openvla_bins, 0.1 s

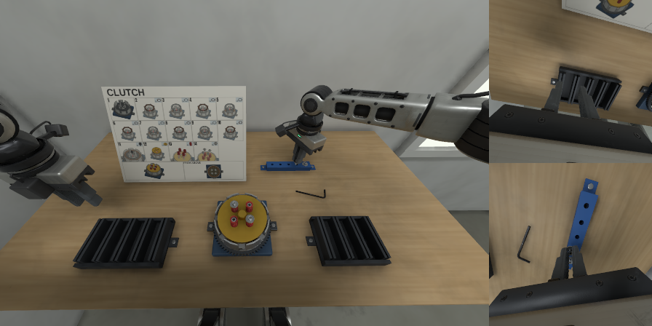R 183 -15 562, 1 68 73, -46 -65 61, 8. L -360 84 370, 0 68 73, 100 0 0, 30. Base. Head 0 47. Camera 1310, 0 -68 -73

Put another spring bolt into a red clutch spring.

115 133 114 128 102 101 1 128 128 128 128 128 128 70 128 128 128 128 128
